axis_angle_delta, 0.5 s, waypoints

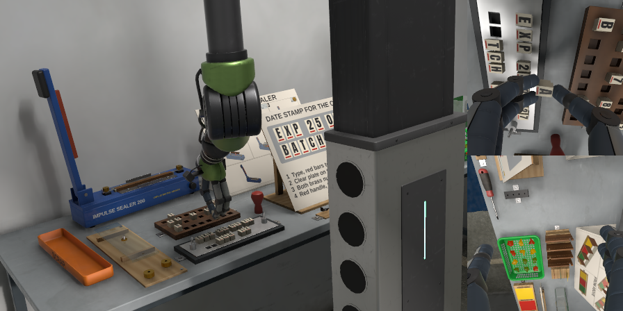R 528 -683 362, 0 0 -100, 100 0 0, 126, tips 0 -75 146, 12 74 147, -12 74 147. L 418 74 65, 0 0 -100, 100 0 0, 15, tips 0 16 145, 12 -16 147, -12 -15 147. Base. Camera -760 778 605, 80 -53 -28, -57 -82 -9

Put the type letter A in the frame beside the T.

right position: 0.0 0.0 0.0; rotation: -0.98 0.19 0.06 0.1
left position: -7.5 5.9 -1.3; rotation: 0.54 0.83 0.17 0.1; gripper: 0.0; thumb: 0.0 -0.4 -0.1; index: 0.0 0.4 -0.1; middle: 0.0 0.3 -0.1
base: 0.0 0.0 0.0
